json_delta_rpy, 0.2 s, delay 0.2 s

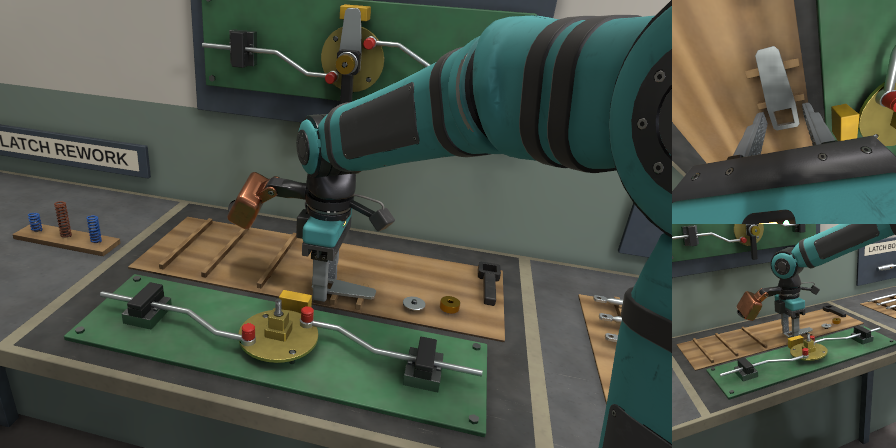R 534 346 18, 0 0 -100, -100 2 0, 51. Camera -165 187 480, 87 18 -45, 23 -97 5

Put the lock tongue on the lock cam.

{"arm": {"position": {"x": 0.0, "y": 0.0, "z": -0.8}, "grip": 0.00}}
